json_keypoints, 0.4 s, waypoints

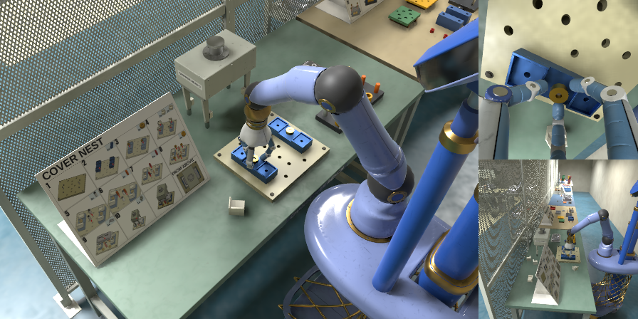R 444 76 59, 1 2 -100, -100 7 -1, 35, tips 0 -24 144, 22 13 146, -22 13 146. Base. Camera -164 778 1146, 45 -47 -76, -72 -69 0
{"arm": {"points": [443.1, 73.9, 178.8, 471.4, 74.1, 59.0, 417.0, 77.8, 58.6], "thumb": [0.0, -24.2, 143.9], "index": [22.5, 13.3, 146.2], "middle": [-22.0, 12.8, 146.1]}, "base": [0.0, 0.0, 0.000]}

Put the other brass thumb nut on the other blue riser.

{"arm": {"points": [443.9, 74.9, 191.9, 466.1, 93.8, 72.2, 421.0, 60.5, 71.7], "thumb": [0.0, -25.9, 146.8], "index": [22.4, 13.2, 146.2], "middle": [-22.2, 12.7, 146.0]}, "base": [0.1, -0.1, 0.000]}
